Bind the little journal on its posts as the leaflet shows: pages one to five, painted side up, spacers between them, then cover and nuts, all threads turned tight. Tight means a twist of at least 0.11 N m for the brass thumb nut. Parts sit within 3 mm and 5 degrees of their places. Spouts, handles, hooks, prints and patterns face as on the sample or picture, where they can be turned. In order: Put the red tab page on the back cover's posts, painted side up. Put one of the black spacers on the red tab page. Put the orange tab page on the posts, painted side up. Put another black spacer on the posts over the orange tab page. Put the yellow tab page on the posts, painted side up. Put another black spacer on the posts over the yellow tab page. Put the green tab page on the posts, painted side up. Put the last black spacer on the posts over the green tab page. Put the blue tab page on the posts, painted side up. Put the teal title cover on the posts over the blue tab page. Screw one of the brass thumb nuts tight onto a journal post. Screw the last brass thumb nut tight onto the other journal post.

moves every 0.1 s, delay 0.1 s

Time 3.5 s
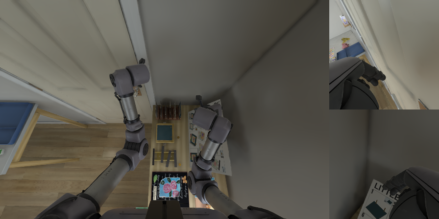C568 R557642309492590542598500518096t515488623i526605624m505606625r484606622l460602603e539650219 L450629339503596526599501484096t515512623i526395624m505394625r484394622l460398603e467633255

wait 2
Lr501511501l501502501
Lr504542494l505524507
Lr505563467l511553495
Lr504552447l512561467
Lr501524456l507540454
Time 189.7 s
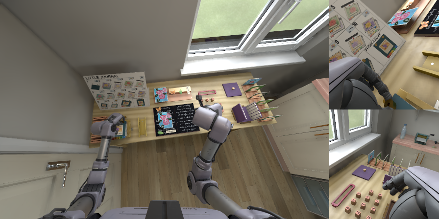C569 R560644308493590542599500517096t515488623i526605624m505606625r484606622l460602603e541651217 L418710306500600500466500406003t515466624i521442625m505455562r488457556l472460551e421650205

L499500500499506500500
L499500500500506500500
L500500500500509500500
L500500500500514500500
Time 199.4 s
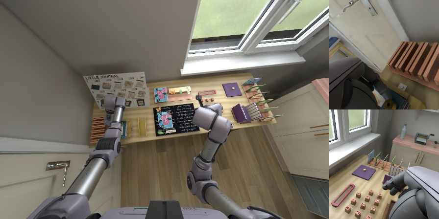C569 R560644308493590542599500517096t515488623i526605624m505606625r484606622l460602603e541651217 L401709304500600500535500593004t515467624i521441625m505455562r488457556l472460551e436638254

L500500500500506499500
L500500499500512499500
L500501499500518500500
L500501499500525500500
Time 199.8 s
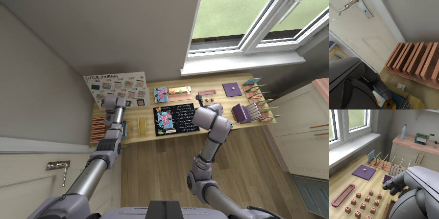C569 R560644308493590542599500517096t515488623i526605624m505606625r484606622l460602603e541651217 L401709304501600500543500590004t515467624i521441625m505455562r488457556l472460551e436639252

L500500499500532500500
L500500498501537500500
L499501498501540500500
L499501499500541501500
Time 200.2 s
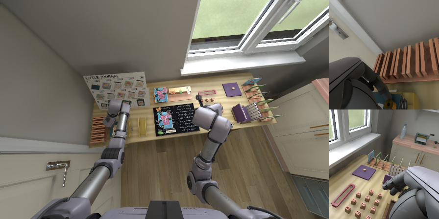C569 R560644308493590542599500517096t515488623i526605624m505606625r484606622l460602603e541651217 L401709303501600500579499562004t516467624i521441625m505455562r488457556l472460551e440646241

L499500499500541501500t502487496
L499500499501541500500
L498500499501542500500
L499500500501542500500
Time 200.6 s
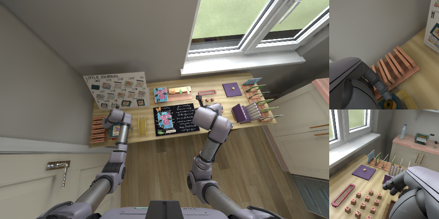C569 R560644308493590542599500517096t515488623i526605624m505606625r484606622l460602603e541651217 L401709303500600500600500505004t515467624i521441625m505455562r488457556l472460551e440652224

L499501500501541500500
L498501500500542500500
L498500500500542499500
L499500501501542499500
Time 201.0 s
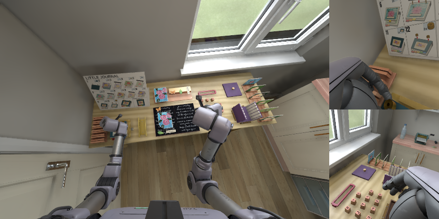C569 R560644308493590542599500517096t515488623i526605624m505606625r484606622l460602603e541651217 L400709303499600499584500445004t515467624i521441625m505455562r488457556l472460551e434653209

L499500500501541499500
L499500500500542499500
L499500501500541499500
L499500502500541499500
